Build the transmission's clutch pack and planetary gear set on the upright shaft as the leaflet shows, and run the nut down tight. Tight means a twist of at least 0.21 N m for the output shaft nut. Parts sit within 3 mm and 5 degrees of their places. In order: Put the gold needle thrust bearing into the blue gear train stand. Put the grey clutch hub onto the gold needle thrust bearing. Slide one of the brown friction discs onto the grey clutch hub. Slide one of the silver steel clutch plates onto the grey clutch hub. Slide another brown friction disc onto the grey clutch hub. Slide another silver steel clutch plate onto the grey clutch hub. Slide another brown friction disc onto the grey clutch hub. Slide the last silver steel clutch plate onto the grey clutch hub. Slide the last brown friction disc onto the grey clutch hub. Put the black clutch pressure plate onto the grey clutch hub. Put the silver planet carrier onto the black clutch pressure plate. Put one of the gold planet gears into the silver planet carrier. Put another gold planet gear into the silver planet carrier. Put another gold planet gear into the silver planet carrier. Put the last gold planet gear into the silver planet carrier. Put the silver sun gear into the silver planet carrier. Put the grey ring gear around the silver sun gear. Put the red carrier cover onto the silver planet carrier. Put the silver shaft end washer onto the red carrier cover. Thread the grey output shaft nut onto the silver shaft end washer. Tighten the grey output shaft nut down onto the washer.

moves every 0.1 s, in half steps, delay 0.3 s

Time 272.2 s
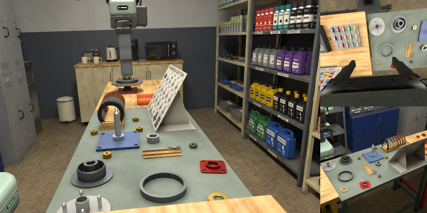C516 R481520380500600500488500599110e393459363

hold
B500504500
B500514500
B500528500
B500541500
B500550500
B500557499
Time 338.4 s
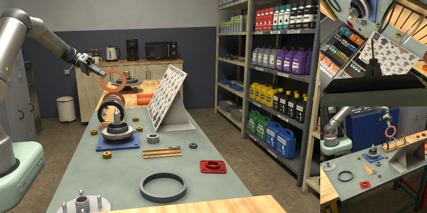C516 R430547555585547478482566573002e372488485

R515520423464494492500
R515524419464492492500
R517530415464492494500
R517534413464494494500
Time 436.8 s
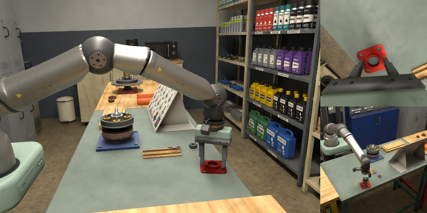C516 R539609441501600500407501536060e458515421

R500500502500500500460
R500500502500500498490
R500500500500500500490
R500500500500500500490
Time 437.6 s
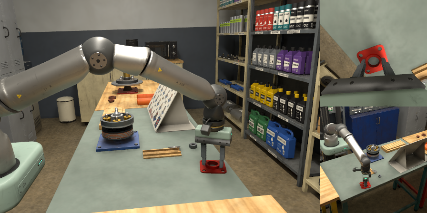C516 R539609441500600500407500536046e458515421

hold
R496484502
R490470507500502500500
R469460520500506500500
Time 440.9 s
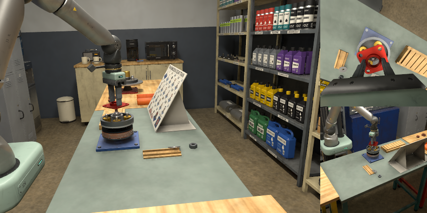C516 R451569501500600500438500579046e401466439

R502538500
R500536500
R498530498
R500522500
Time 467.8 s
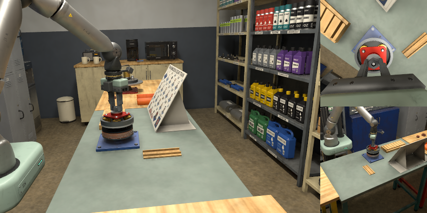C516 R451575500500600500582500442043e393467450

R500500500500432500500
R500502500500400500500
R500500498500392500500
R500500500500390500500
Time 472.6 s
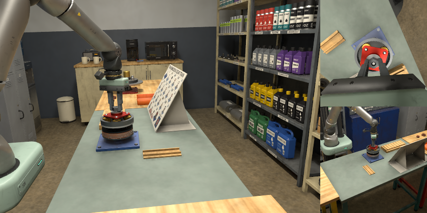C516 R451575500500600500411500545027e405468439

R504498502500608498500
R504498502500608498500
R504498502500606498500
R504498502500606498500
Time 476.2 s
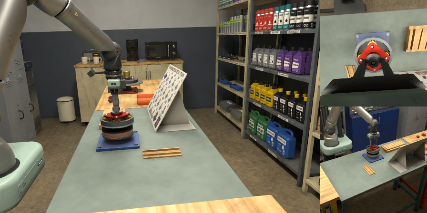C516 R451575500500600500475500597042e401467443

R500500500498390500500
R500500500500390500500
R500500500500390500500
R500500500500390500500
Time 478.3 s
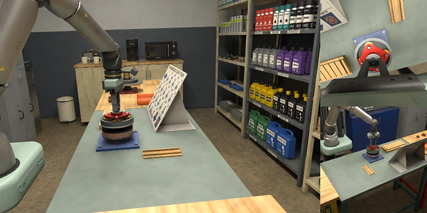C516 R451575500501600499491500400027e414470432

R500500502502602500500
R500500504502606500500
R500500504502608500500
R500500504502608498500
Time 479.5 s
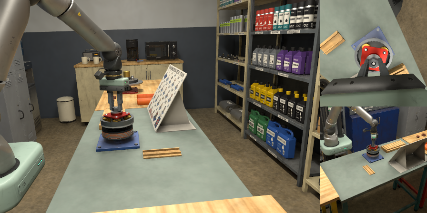C516 R451575500499600500411500546027e405468439

R504500504500608498500
R504498502500608498500
R504498502500608498500
R504498502498608498500
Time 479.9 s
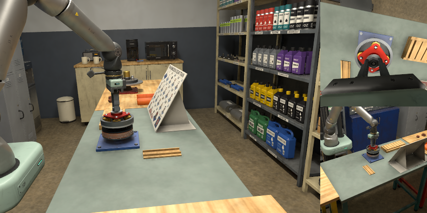C516 R451575500499600500473500596027e402467442

R504498502498608498500
R504498502498606498500
R504498500498606498500
R502498500498608498500
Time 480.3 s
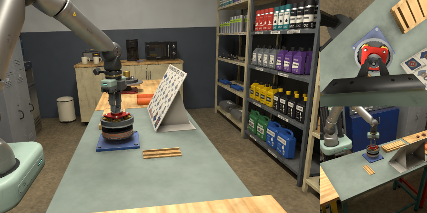C516 R451575500499600500551500586027e399467445

R502498500498608498500
R502498500500608500500
R502498500500606500500
R502498500498600500500
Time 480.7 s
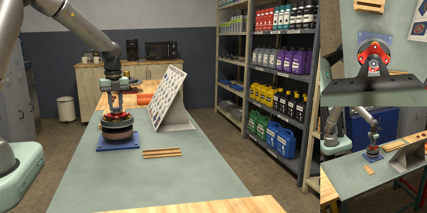C516 R451575500500600500598500522027e396467447

R500498500500562500500
R500498500500522500500
hold
hold
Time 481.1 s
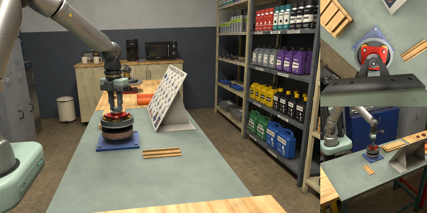C516 R451575500500600500584500446027e393467450

R500498500500500500515
hold
hold
R500500500
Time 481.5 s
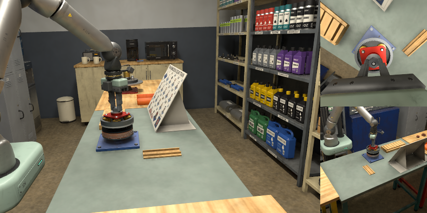C516 R451575500500600500578500438027e393467451

R500500500498492500500
R500500500498452500500
R500500500500412500500
R500500500500394500500
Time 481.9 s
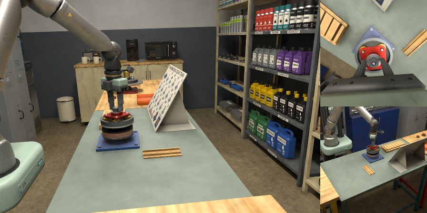C516 R451575500500600500578500438042e393467451

R500500500500390500500
R500500500500390500500
R500500500500390500500
R500500500500390500500
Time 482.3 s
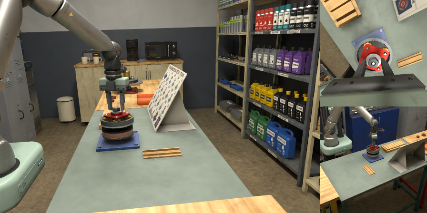C516 R451575500501600500599499489042e395467449

R500500500500392500500
R500500500498392500500
R500500500498390500500
R500500500500390502500
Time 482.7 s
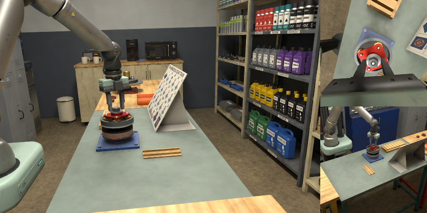C516 R451575500501600500575499566042e398467446

R500500500500390502500
R500500500500390500500
R500500500500390500500
R500500500498390500500
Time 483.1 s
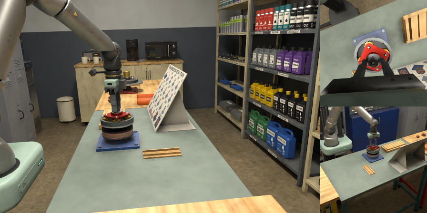C516 R451575500500600500501500600042e401467443

R500500500498392500500
R500500500500392500500
R500500498500390500500
R500500500500390500500
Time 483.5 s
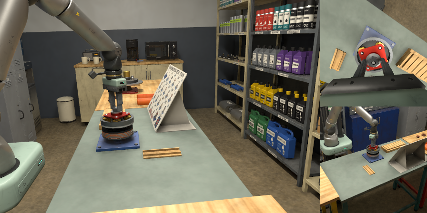C516 R451575500500600500426500568042e404467440

R500500500500390500500
R500500500500392500500
R500500500498392500500
R500500500498390500500
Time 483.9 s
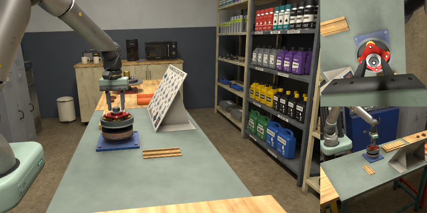C516 R451575500500600500400500491042e407468437

R500502500500394500500
R500500500500412500500
R500500500500436500500
R500500500500466500500
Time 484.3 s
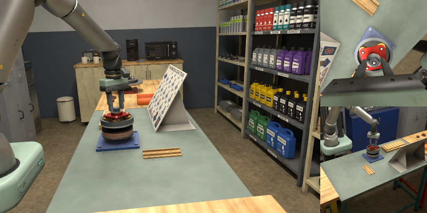C516 R451575500500600499440500420042e411469434

hold
R500500500500498500500
R500500500500500500460
R500500500500500500460
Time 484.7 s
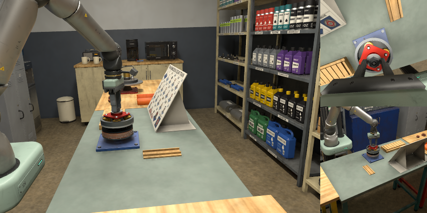C516 R451575500501600500485500401042e414470432

R500500500500500500466
hold
R500500502500508500500
R500500502502544500500
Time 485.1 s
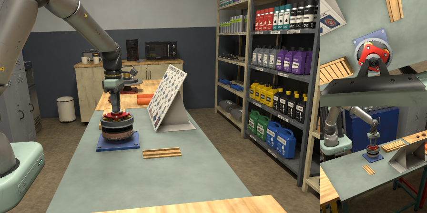C516 R451575500501600500486500401027e414470432

R500500502502582500500
R500500502502598500500
R500500504502602500500
R500500504502604500500
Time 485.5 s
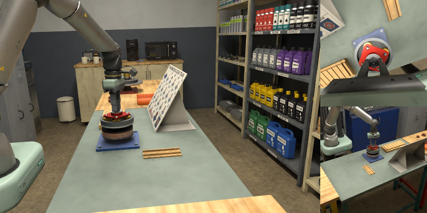C516 R451575500500600500472500404027e413470432

R500500504502602498500
R500500504502602498500
R502500504502602498500
R502500504502604498500
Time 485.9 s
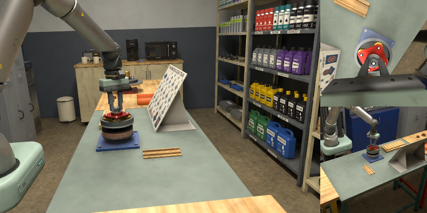C516 R451575500500600499414500450027e409468436

R502498504502604498500
R502498504500602498500
R502498504500602498500
R502498504500602498500
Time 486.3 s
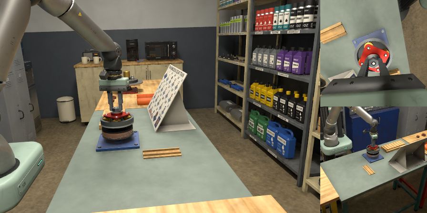C516 R451575500500600499403500524027e406468439

R504498504500602498500
R504498502500604498500
R504498502500604498500
R504498502500602498500
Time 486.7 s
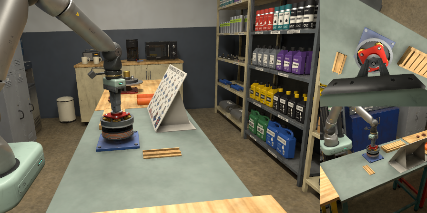C516 R451575500499600500448500585027e403467441

R504498502500602498500
R504498502498602498500
R504498502498602498500
R504498502498604498500
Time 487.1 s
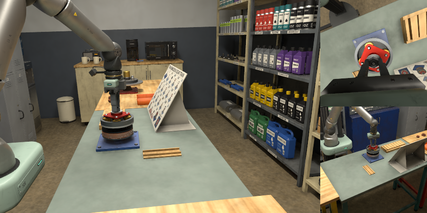C516 R451575500499600500522500597027e400467444

R502498500498604498500
R502498500500604498500
R502498500500596498500
R502498500500560498500
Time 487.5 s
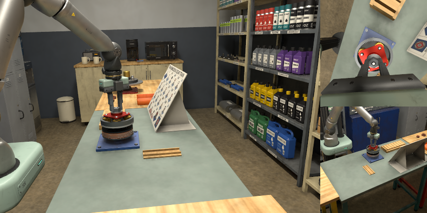C516 R451575500500600500584500554027e398467446

R502498500500522500500
hold
hold
R502498500500504500519
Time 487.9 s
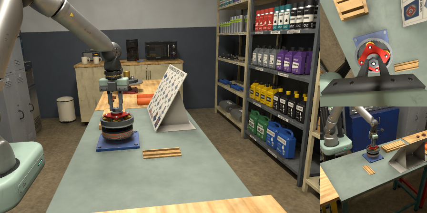C516 R451575500500600500600500494027e395467449

hold
R500498500
hold
hold
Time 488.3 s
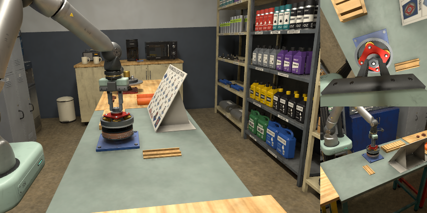C516 R451575500500600500600500492042e395467449

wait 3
R500502500
hold
R500502500
hold
hold
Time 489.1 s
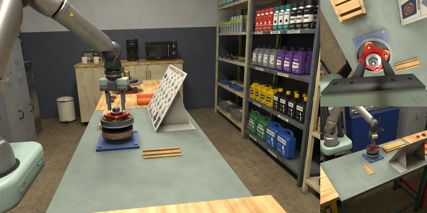C516 R451575500500600500600500491046e395467449

R500478500
R496452500500500500524
R484428497
R470416496
R444422493
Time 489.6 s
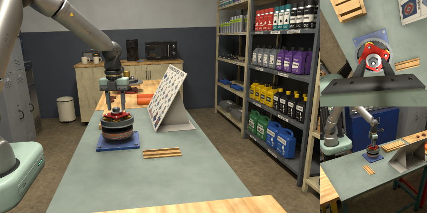C516 R451574500500600500600500491046e395467448

R422438489
R413448489
R417454489
R432464492
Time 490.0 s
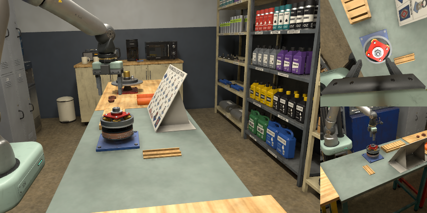C516 R444557499500600500600500491070e387462439

R454476495
R476490497
R492496500
hold
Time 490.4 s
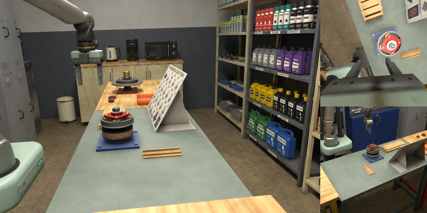C516 R427547497501600500600499491070e378459427

hold
hold
hold
hold
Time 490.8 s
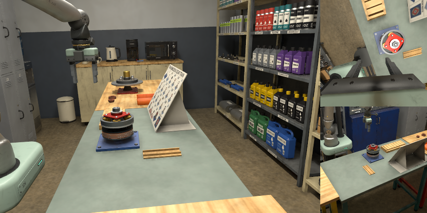C516 R424545497500600500600500491070e376458425

hold
hold
hold
hold
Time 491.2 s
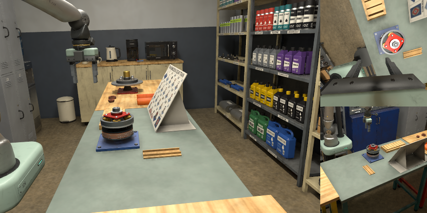C516 R424545497500600500600500491070e377458425

hold
hold
hold
hold
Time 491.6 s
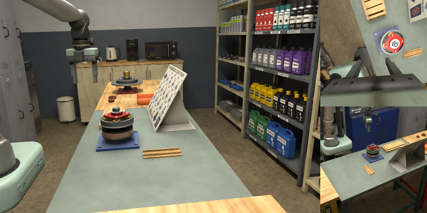C516 R424545497500600500600500491070e377458425

done
